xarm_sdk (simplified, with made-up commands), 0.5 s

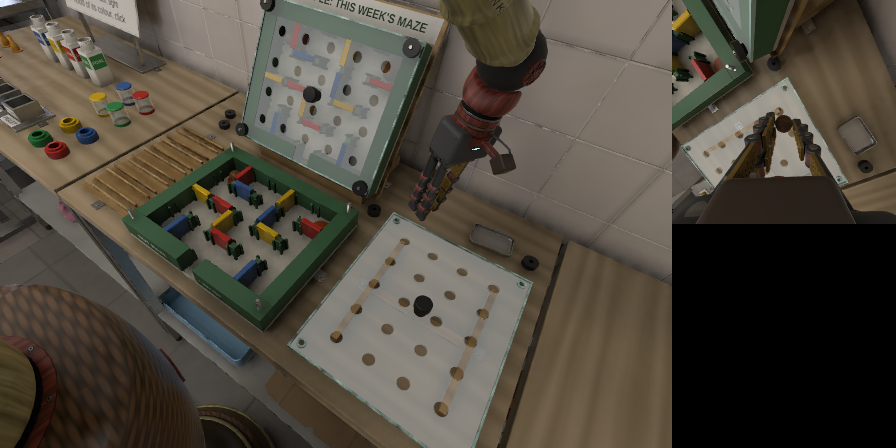R 690 -133 992, -8 11 -99, 93 -36 -12, 28. Base. Camera 220 -294 1453, 51 41 -76, 67 -74 5
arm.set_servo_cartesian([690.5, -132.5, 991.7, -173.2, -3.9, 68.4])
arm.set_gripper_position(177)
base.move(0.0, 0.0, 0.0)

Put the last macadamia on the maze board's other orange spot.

arm.set_servo_cartesian([640.4, -80.3, 992.3, -169.6, -2.8, 107.0])
arm.set_gripper_position(151)
base.move(0.0, -0.1, 0.0)
